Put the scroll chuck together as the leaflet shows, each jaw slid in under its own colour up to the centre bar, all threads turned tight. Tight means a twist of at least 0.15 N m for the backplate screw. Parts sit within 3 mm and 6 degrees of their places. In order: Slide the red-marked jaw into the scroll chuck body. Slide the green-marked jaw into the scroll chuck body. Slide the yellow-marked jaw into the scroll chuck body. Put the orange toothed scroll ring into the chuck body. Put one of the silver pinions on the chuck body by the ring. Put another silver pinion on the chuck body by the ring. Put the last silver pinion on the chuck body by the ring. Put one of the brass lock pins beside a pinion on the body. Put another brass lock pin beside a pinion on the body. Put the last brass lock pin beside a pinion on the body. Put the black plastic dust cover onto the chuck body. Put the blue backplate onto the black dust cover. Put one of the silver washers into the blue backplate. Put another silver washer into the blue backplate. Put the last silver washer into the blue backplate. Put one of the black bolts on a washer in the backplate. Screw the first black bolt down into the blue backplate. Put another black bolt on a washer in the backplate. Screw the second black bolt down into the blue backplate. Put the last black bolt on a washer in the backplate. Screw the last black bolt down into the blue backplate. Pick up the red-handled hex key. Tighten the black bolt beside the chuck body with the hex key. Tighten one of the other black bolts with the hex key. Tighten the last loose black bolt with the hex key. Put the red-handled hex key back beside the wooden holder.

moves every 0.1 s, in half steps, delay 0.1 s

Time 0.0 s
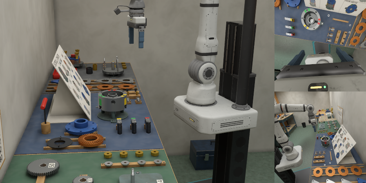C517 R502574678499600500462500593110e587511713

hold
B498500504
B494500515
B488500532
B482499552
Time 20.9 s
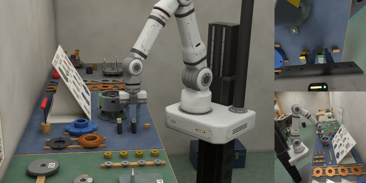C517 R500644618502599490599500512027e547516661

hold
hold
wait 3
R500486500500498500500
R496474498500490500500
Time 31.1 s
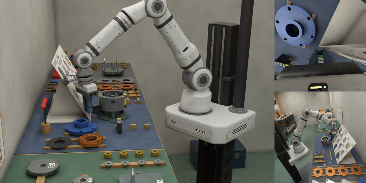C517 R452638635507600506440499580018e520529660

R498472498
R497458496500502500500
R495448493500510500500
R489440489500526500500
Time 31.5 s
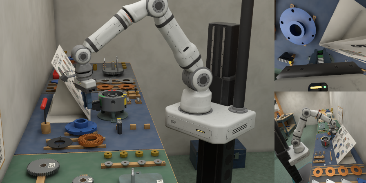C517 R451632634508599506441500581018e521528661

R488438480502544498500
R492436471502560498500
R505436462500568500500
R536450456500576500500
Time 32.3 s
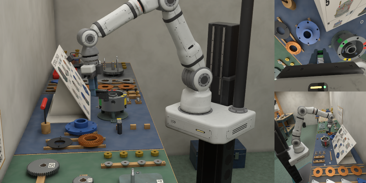C517 R466616620509600496538500592018e536520661

R610540473500604498500
R599546482500596498500
R588548491500586500500
R574548501500572500500
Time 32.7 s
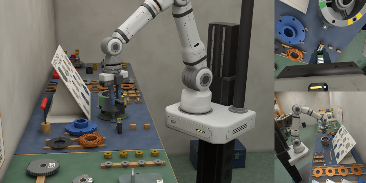C517 R485624615506599492584500554018e545517663

R564548508498558500500
R551544510498544498500
R541538511500532498500
R527526507500520500500
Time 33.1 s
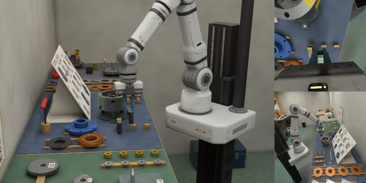C517 R497634616502599490598500519018e550515665

R517516506500510500500
R508506503498504500500
hold
hold
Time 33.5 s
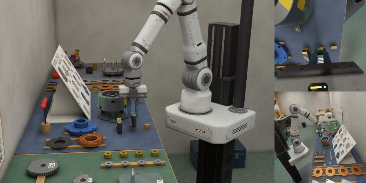C517 R500638617502599489599500512018e551515664

hold
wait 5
R500510500500500502500
R500522500501500504500
R500528500
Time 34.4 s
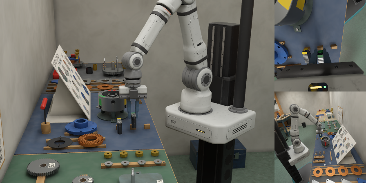C517 R500639617501599490599500512018e551515664

R500522500502498502500
R500516500502500502500
R500512500502500502510
R500508500500500500509
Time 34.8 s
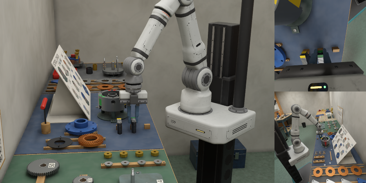C517 R500644617499600491599502512018e548516661

hold
hold
hold
R503496494502500500500
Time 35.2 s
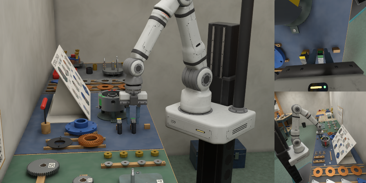C517 R500644617499600491599502512027e547516661

R504494486504500499500
R502494482506500499500
R502496484504500499500
R501498492502500498500
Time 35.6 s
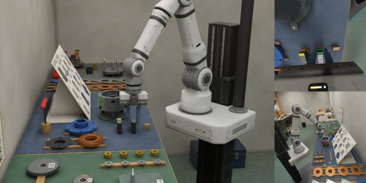C517 R500643615500600494599501512027e547517659

R500498496
R500498500
R500498500500500500473
hold
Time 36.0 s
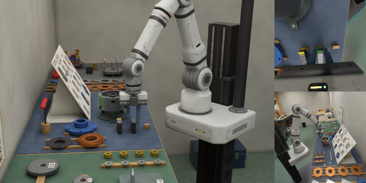C517 R500643614500600495599500512027e547517659

R500500500
hold
hold
hold
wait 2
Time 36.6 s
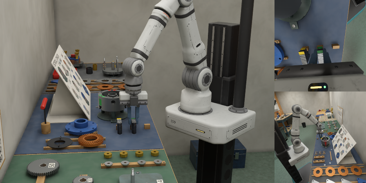C517 R500643614500600495599500512018e547517659

R500488500
R500476500500498500500
R492460497500490500500
R485452494500476500500
R469448488498456500500
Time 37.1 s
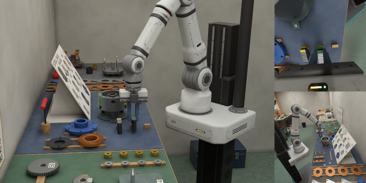C517 R500639614500600495599500515018e549516661

R455450486498436500500
R437452490500418500500
R422456498500404500500
R410466511498398500500
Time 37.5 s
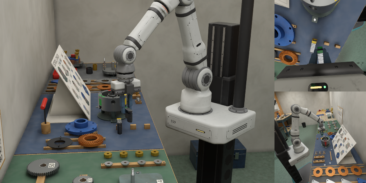C517 R491629612503600496585500553018e548516661

R405482522498396500500
R403496532500394500500
R409506539500396502500
R418514546500402502500
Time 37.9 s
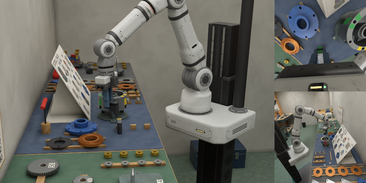C517 R473625616505600498528500596018e537520659

R429516552500408500500
R443518551500420500500
R456518549500434500500
R470518547500450500500
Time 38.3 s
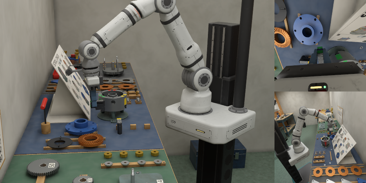C517 R458628626505600502465500594018e528524660

R478514544500466500500
R488512535500480500500
R493508523500488500500
hold
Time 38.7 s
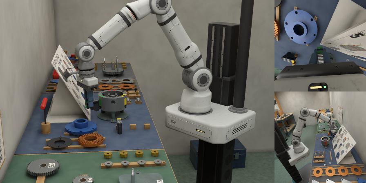C517 R453632634504600503442500581018e524526662

R500500504
hold
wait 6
R502508502
R505518505
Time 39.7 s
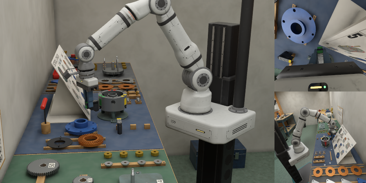C517 R452632636504600503440500580018e524526662

R507526507500500502500
R505524505
R505520505
R504516502
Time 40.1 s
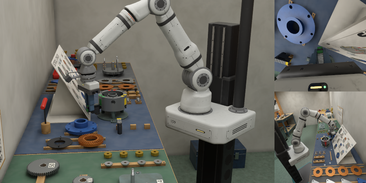C517 R453637637503600503440500580018e523526662

R504510502
R504504502
R505500505
R507498507
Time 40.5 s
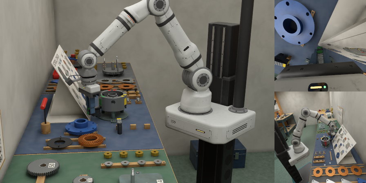C517 R454640637503600503440500580018e522527662

R507498505
R504496502
R504494502
hold
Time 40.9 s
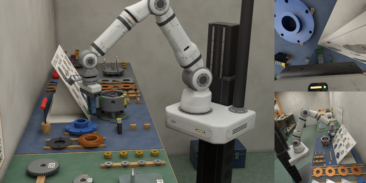C517 R455640638503600503440500580018e523526663

R505496505
R505498505
hold
hold
